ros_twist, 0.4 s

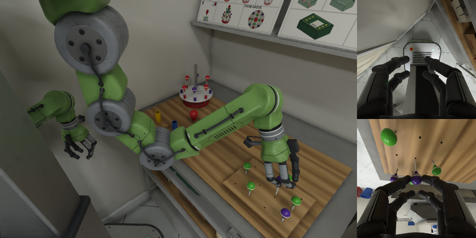R 42 -647 124, -27 -37 -89, 80 -59 0, 19, tips 18 -17 146, 18 18 146, -18 11 144, -18 -11 144. L 241 69 25, 0 0 -100, 0 -100 0, 29, tips 18 23 147, 18 -22 146, -18 -22 146, -18 23 146. Base. Camera -320 -386 619, 80 7 -60, 5 -100 -6

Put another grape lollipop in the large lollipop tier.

right_twist: {linear: {x: 0.154, y: 0.037, z: 0.071}, angular: {x: -0.01, y: 0.00, z: 0.42}}
right_gripper: {position: 0.005}
right_thumb: {thumb_x: 0.000, thumb_y: 0.000, thumb_z: 0.000}
right_index: {index_x: 0.000, index_y: 0.000, index_z: 0.000}
right_middle: {middle_x: 0.000, middle_y: 0.000, middle_z: 0.000}
right_ring: {ring_x: 0.000, ring_y: 0.000, ring_z: 0.000}
left_twist: {linear: {x: 0.000, y: 0.000, z: 0.000}, angular: {x: 0.00, y: 0.00, z: 0.00}}
left_gripper: {position: 0.029}
left_thumb: {thumb_x: 0.000, thumb_y: 0.000, thumb_z: 0.000}
left_index: {index_x: 0.000, index_y: 0.000, index_z: 0.000}
left_middle: {middle_x: 0.000, middle_y: 0.000, middle_z: 0.000}
left_ring: {ring_x: 0.000, ring_y: 0.000, ring_z: 0.000}
cmd_vel: {linear: {x: 0.000, y: 0.000}, angular: {z: 0.000}}
